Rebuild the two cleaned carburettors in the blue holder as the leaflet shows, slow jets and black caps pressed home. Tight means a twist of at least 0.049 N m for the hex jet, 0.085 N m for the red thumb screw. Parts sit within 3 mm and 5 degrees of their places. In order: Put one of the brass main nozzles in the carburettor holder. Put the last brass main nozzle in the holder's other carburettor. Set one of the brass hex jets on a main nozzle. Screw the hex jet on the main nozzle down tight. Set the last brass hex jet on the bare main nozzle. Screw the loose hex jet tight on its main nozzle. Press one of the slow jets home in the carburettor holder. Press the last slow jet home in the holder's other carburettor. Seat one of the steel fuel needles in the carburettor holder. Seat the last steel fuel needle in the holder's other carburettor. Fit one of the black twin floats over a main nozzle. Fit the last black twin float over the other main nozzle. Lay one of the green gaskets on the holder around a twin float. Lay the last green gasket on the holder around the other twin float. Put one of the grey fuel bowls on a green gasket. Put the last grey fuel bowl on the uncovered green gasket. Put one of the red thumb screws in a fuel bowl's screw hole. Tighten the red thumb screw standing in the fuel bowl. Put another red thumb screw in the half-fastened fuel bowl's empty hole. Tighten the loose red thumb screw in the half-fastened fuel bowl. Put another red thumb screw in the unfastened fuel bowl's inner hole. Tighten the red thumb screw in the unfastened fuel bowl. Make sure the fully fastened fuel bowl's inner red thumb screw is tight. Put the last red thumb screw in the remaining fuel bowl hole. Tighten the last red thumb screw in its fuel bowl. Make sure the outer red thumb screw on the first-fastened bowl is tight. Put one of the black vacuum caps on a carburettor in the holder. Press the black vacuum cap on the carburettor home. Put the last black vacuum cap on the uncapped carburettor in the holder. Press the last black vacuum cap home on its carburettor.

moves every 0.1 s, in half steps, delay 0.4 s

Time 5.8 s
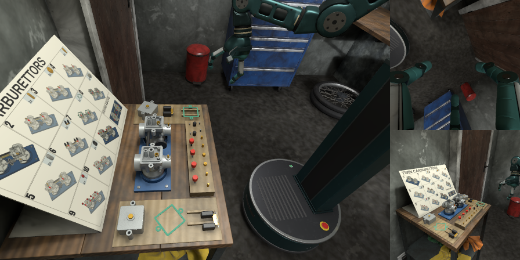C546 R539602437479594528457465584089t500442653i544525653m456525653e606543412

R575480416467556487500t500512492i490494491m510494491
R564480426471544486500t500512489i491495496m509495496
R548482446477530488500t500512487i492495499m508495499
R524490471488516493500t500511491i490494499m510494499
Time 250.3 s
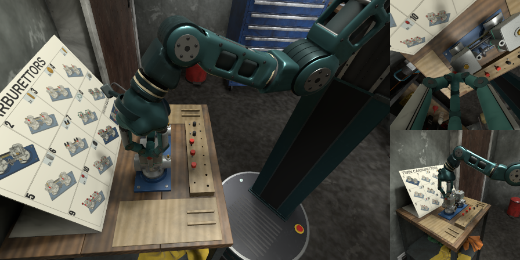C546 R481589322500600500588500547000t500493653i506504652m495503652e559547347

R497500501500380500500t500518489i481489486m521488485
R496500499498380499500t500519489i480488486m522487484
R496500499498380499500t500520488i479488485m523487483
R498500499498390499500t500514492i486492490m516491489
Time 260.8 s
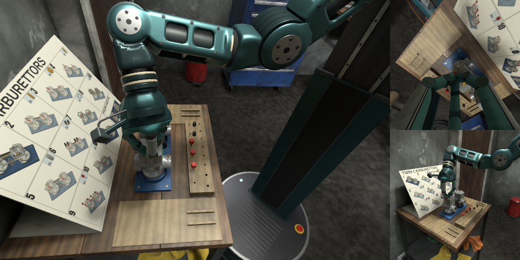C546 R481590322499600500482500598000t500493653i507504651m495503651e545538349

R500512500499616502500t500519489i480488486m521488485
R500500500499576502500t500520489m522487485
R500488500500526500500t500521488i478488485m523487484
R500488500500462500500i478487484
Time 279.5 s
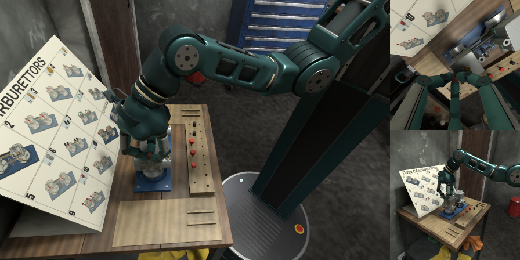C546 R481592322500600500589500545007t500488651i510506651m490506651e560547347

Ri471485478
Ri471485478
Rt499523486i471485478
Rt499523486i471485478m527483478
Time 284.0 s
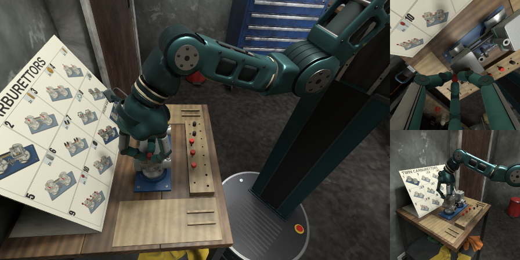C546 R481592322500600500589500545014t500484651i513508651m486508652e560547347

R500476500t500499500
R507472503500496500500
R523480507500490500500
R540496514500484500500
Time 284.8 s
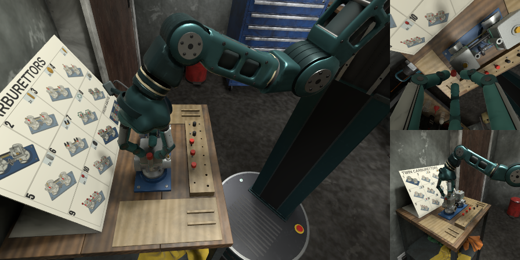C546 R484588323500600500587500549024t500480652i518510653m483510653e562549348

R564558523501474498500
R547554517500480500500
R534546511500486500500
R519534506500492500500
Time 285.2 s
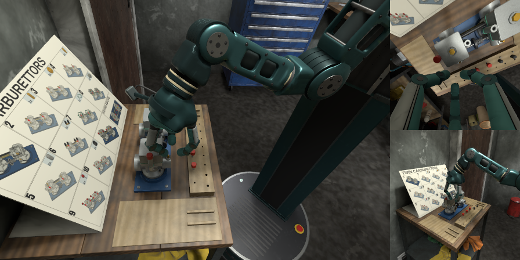C546 R498594328499600500576500565024t500480652i518510653m483510653e576554353

R509524504
R502514501
hold
hold
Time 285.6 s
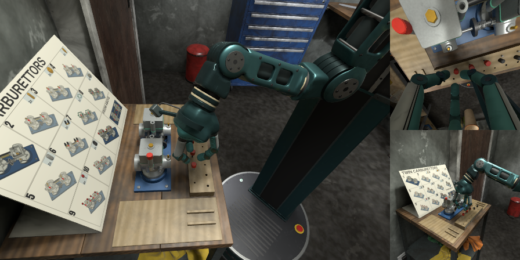C546 R507604331499600500566500575024t500480652i518510653m483510653e584556355

hold
hold
hold
hold
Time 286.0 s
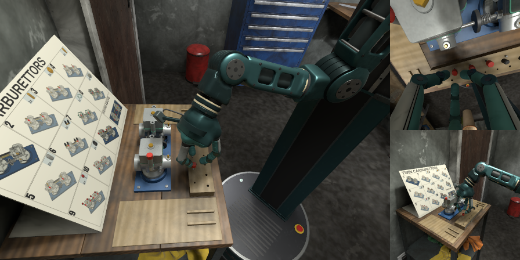C546 R508606331499600500566500575024t500480652i518510653m483510653e585556355

R500514500
R500526500
R500532500
R500526500
R502516501
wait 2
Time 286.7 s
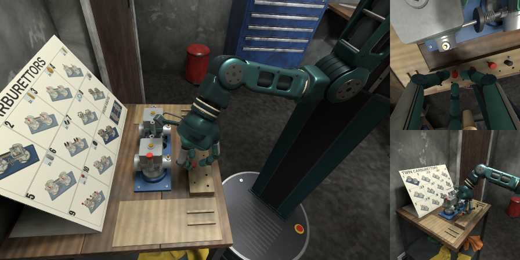C546 R508610331500600500566500575024t500480652i518510653m483510653e585556355

hold
Rt500503500i497498500m503498500
Rt500505500i495497500m505497500
hold
Rt500505500i495497500m505497500
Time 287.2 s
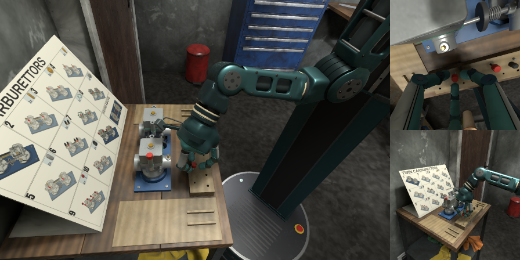C546 R508612331499600500566500575024t500480652i518510653m483510653e585556355

Rt500505500i495497500m505497500
Rt500505500i495497500m505497500
Rt500502499i496498498m503498498
Rt500505497i492496495m508496495
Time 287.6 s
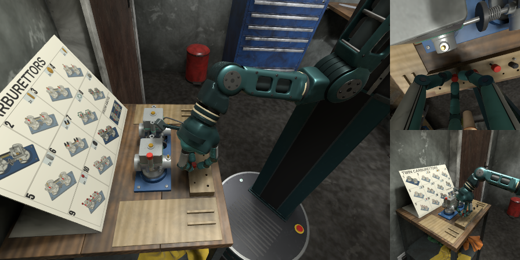C546 R508612331499600500566500575013t500485652i513507653m487507653e585556355

R500500500t500506496i490494494m509495494
R498490499i491495495
R500480500
R500468500
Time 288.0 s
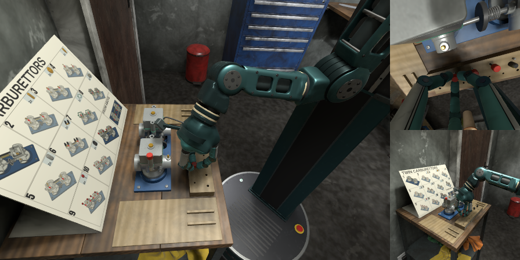C546 R508612331499600500566500575010t500486653i511507653m489506653e585556355

R497462501500498500500
R484452502500486500500
R469442507500470500500
R450428512500452500500
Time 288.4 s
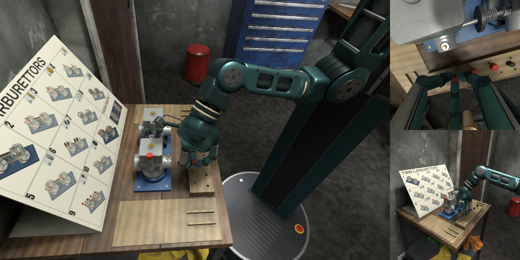C546 R508609331499600500566500575009t500487652i511506653m489506653e585556355

R436420515501438498500
R422418518501424498500
R416424522500416500500
R423442521498424499500
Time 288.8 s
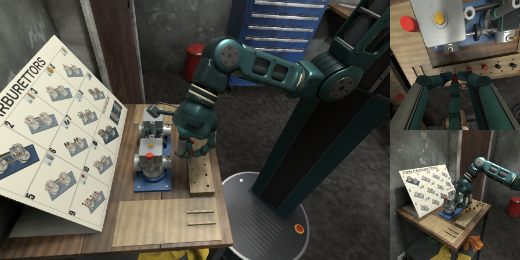C546 R503597333499600500551500586009t500487652i511506653m489506653e576554354

R440464515500438500500
R457482511500456504500
R472494506498468510500
R486506503499484504500
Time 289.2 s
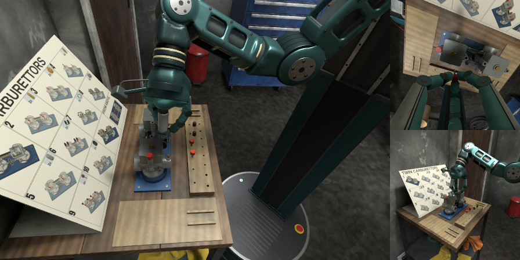C546 R487582337499600500499500600009t500487652i511506653m489506653e551543356

R496512500502494494500
R497508501503500493500
R498504499
R500502500
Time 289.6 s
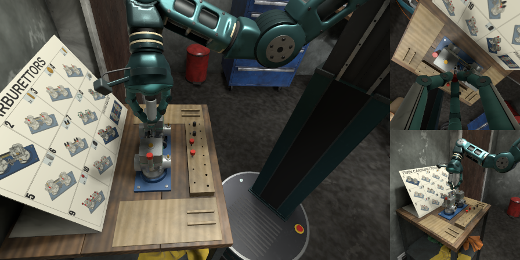C546 R480581338496600498475501597009t500487652i511506653m489506653e542537356

hold
hold
hold
hold
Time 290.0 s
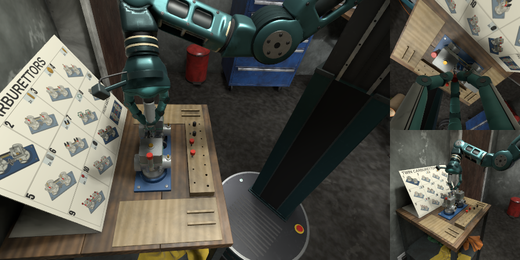C546 R480582338499600500474500597009t500487652i511506653m489506653e541536356

hold
R500514500
R502528501499500502500
R502540501
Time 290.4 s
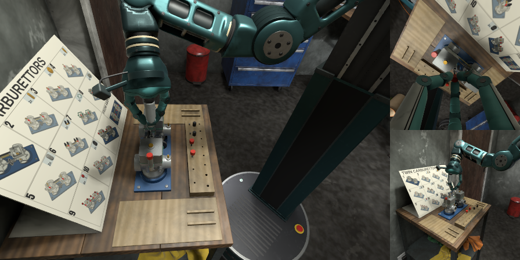C546 R480582338499600500475500597009t500487652i511506653m489506653e541536356

R501542503501500503500
R500536500
R500524500499506502500
R500512500500542500500
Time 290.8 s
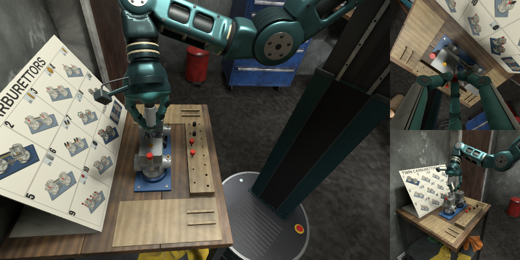C546 R480587339499600499475500597009t500487652i511506653m489506652e542537356

R500504500500580500500
R502502501500602500500
R502502501500608500500
R502502501500608500500
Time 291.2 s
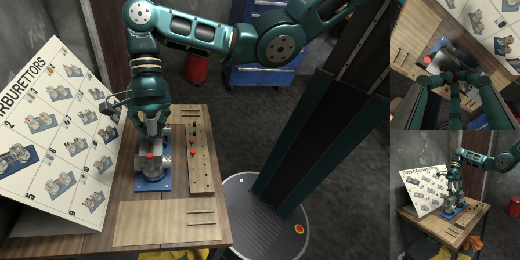C546 R480592339498600500485500599009t500487652i511506653m489506652e544539356

R502502501500608500500
R502502501500608500500
R502502501499602502500i492494495m507495496
R500502500501566503500
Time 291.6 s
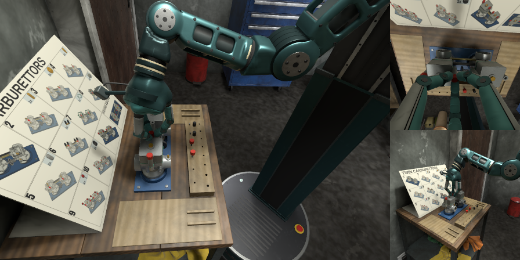C546 R480592339499600502554499584009t500486652i511506653m489506652e555546355

R500502500501528503500
Ri492494495m507494496
Ri492494495m507494496
Rt500504498i494496496m505496497
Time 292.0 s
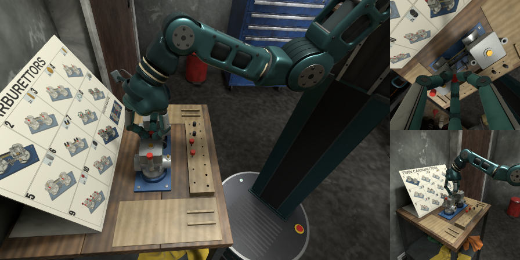C546 R480592339499600502594500535009t500486652i511506653m489506652e561549352

R499500502499500497500t500501499i498498499m502499499
R501498503496492499500t500499500i501500500m499500500
R502494501496454499500t500499500m499501500
R502490501498412499500t500498500i502501500m499501500
R500486500500388500500t500498500i502501500m498501500
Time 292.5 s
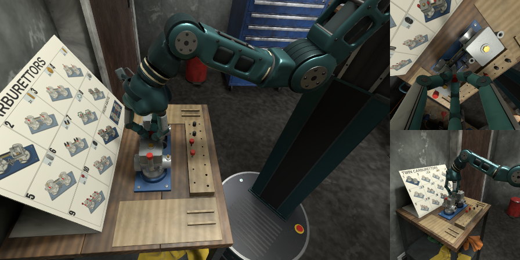C546 R480592339499600502595500532009t500486652i511506652m489506652e561549352

R498486499500384500500i502501500m498501500
R498488499500384500500i503501500m497501500
R498490499500382500500
R497490501500382500500
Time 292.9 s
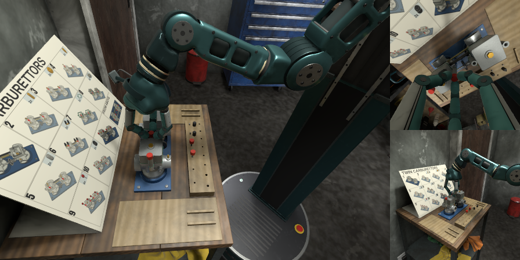C546 R480591339500600500575500567014t500483652i513507653m488507652e557547355

R498490499498390499500
R498494499498430499500
R501498498498472499500
hold
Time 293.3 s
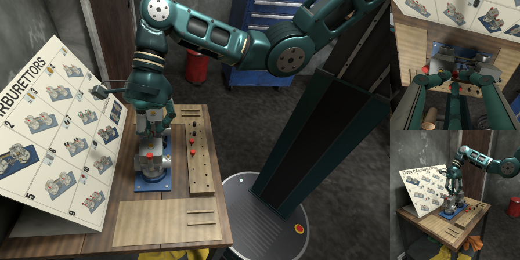C546 R480589339500600501502499600018t500482652i515509653m485509652e545539356

hold
Rt500503500i497498500m503499500
Rt500505500i495497500m504497500
Rt500505500
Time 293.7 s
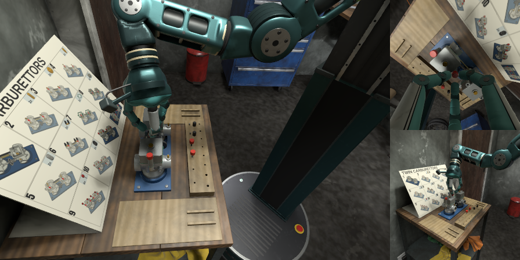C546 R480588339500600499461501592019t500482652i516509653m485509653e539535356

Rt500505500i495497500m505497500
Rt500505500i495497500m505497500
Rt500505500i495497500m505497500
Rt500505500i495497500m505497500
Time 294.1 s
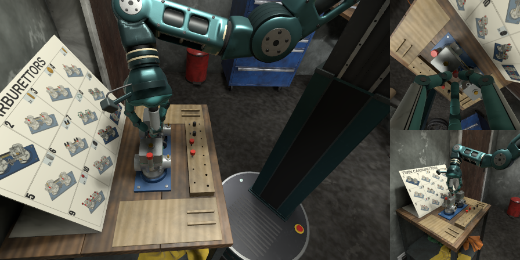C546 R480588339500600499461501592012t500486652i513507653m487507653e539535356

Rt500502499i496498498m503498498
Rt500505497i493496496m506496496
R500512500t500505497i493496496m507496496
R500522500502506501500t500505498
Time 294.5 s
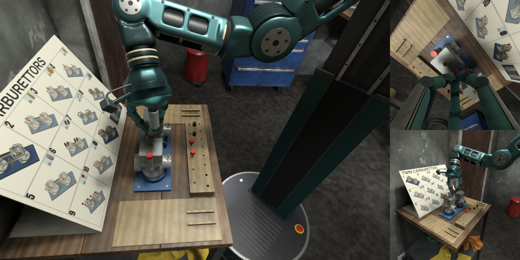C546 R480588339500600499462501592001t500491653i508504653m492505653e539535356

R499520502502544501500
R502516501501588498500
R502516501499612497500
R502516501499618497500
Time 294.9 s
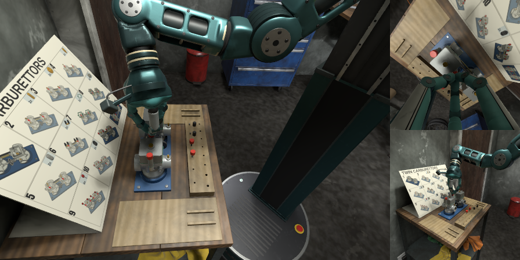C546 R480589339500600499462500592000t500492652i506503653m493504653e539535356

R504516501501618498500t500504498i495497498m506496497
R504516501500620500500
R504516501500620500500
R503514499498610499500i496498498
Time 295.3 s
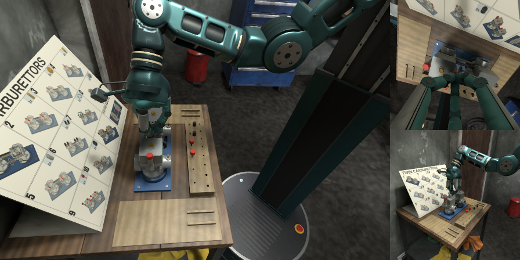C546 R480589339499600500529500596000t500492653i506503652m493504653e550543356

R503502499498572499500t500504498
R503492499501524498500m506497497
R502490501501462498500t500503498
R499492502500414500500
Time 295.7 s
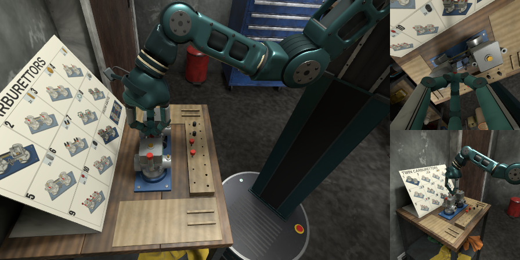C546 R480589339499600500589501545000t500492653i506503652m493504653e559548353

R499496502500388500500
R497496501499382502500
R497498501499382502500
R498500499500382500500
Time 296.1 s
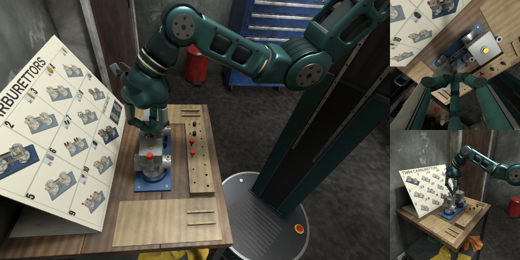C546 R480588339501600500581499558000t500492652i506504653m493504653e558547354

R498500499500384500500
R498502499498392499500
R500514500498430499500
R501522498500478500500
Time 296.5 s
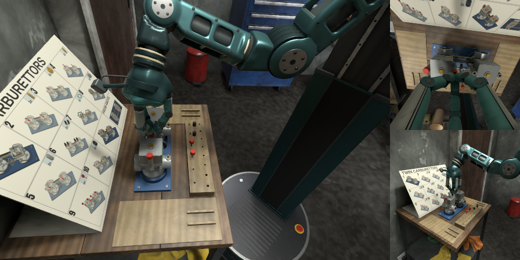C546 R480587339500600501512499599000t500492652i506504653m493504653e548541356

R500520500500540500500
R502516501501588498500
R502516501501614498500m505497497
R503516499501620498500i497498499
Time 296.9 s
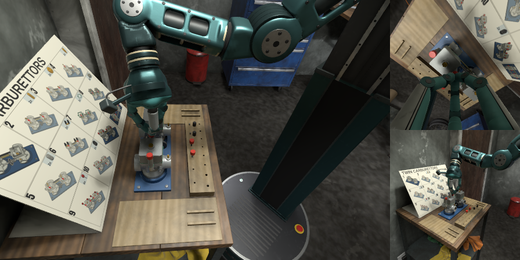C546 R480589339499600500463500593000t500492652i506503652m493504653e540535356

R503516499501620498500t500503498
R503514499498620499500
R503514499498620499500
R503512499500612500500
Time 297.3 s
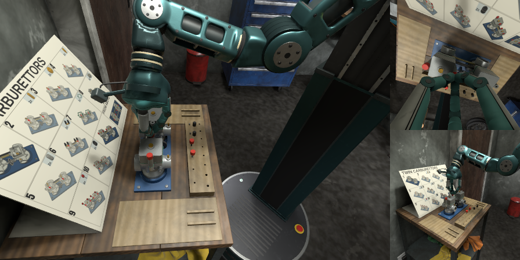C546 R480589339499600501529500596000t500492652i505503651m493504653e550543356

R503500499500574500500m505497497
R503490499499524502500i498499499
R500488500500462500500
R499492502500414500500
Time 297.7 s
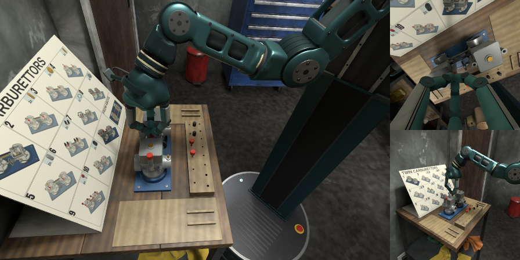C546 R480589339500600500589500545000t500491652i505503651m493504653e559548353

R499496502500390500500
R499498502499384502500
R497498501497384501500
R496500499498382499500
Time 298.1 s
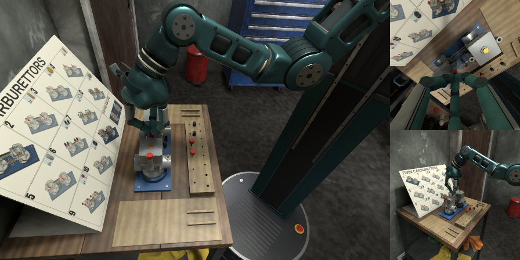C546 R480588339501600501581499559000t500492652i507504652m493504653e558547354

R496500499500384500500
R498502499500390500500
R500512500498428499500
R501522498498478499500
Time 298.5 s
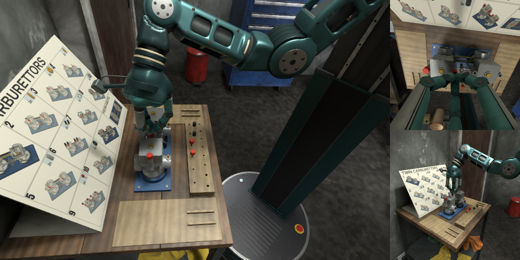C546 R480587339500600500513500599000t500492652i507504652m493504653e547541356

R502520501500542500500
R502514501502588501500
R502514501501614498500
R502514501499620497500
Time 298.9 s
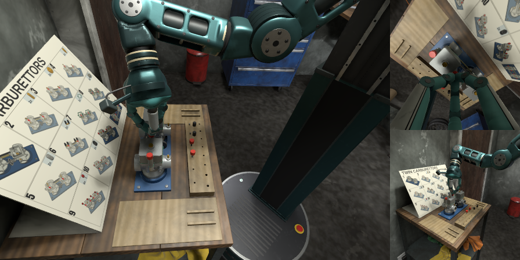C546 R480589339500600500462500593000t500492652i506503651m493504653e539534356

R502514501498620499500
R504514500500620500500
R503514499500620500500
R503514499500612500500t500502499
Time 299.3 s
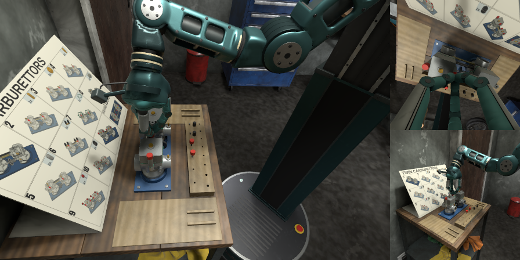C546 R480589339500600500529500596000t500492652i506503651m492504653e550542356

R503514499500574500500m504497498
R501512498500532500500
hold
hold
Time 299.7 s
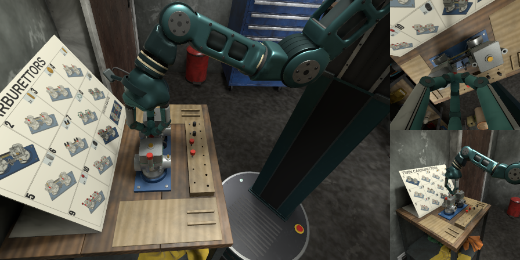C546 R480589339500600500589500545000t500492652i506503651m492504653e559548353

hold
hold
R502500501
R502488501498494499500
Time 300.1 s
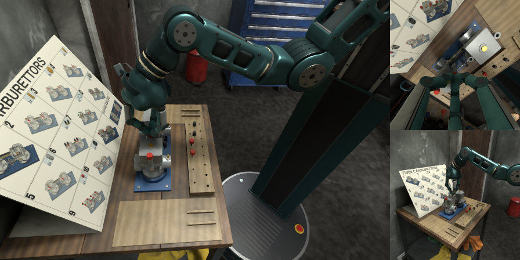C546 R480589339500600500594500533000t500491652i506503651m492504653e560548352

R500488500500456500500i498499499
R500492500500414500500
R500496500500390500500
R497496501497384501500
R497498501497382501500
R497500501500382500500
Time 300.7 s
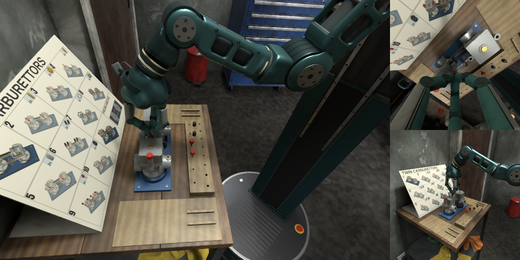C546 R480588339500600501586499551000t500491652i507504652m493504653e558547353

R498500499500384500500
R498502499498390499500t500503499
R501514498498430499500i497498499
R501522498500478500500
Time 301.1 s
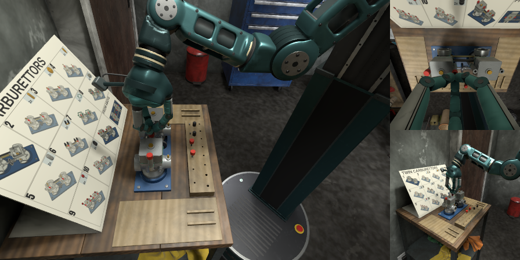C546 R480587339500600500523500597000t500491652i507504652m493504653e548541356

R500520500500540500500
R502514501500588500500
R502514501501614498500
R502514501501620498500
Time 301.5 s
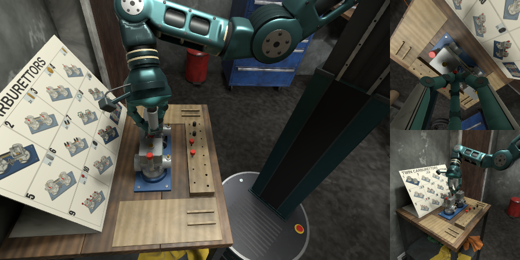C546 R480589339500600500462500593000t500492652i506504652m493504653e540535356

R502514501501620498500
R504514501500620500500
R504514501500620500500
R502512501500612500500
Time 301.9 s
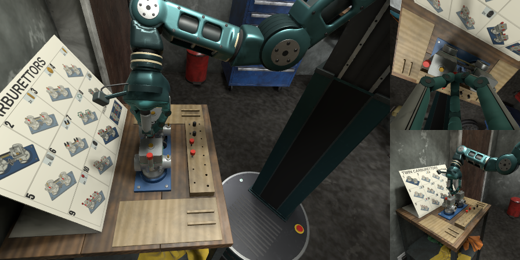C546 R480589339499600500509500600000t500491652i506503651m493504653e547540356

R503500499500574500500t500502498
R503488499499526502500t500510494i489494493m514492491
R502488501499464502500t500518489i479488484m523487482
R499492502500414500500t500521488i475485480m526485479
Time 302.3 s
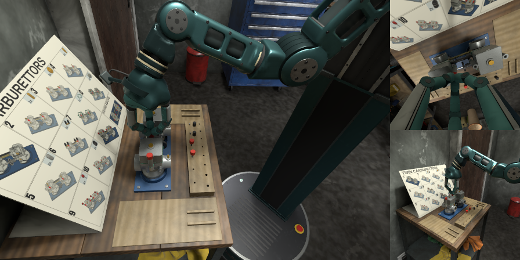C546 R480589339500600501585500553000t500491652i506503651m492504653e559548353

R499496502500388500500t500520488
R497498501497384501500t500498502i502501502m500500501
R497500501498384499500t500499500i501500500m501499499
R497500501500382500500t500501499i498499499m503498498
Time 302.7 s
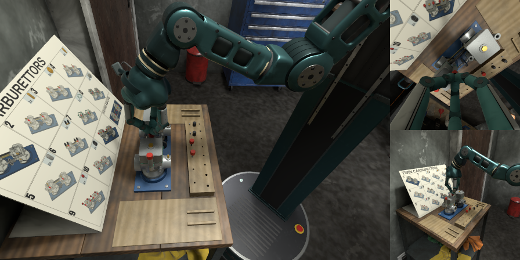C546 R480588339500600501586500550000t500493651i505503651m494503652e558547353

R498498499500382500500
R498502499498390499500
R499512497498430499500t500503499
R501522498500478500500
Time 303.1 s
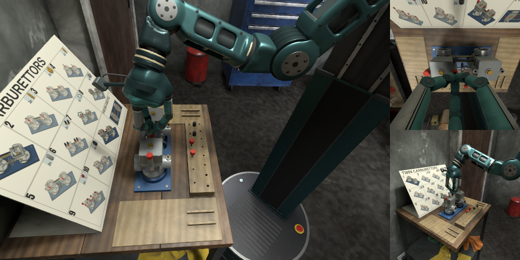C546 R480588339500600500523499597000t500491652i507504652m493504653e547541356

R502520501502540501500m504497498
R502514501500588500500
R502514501500614500500
R502514501499620497500
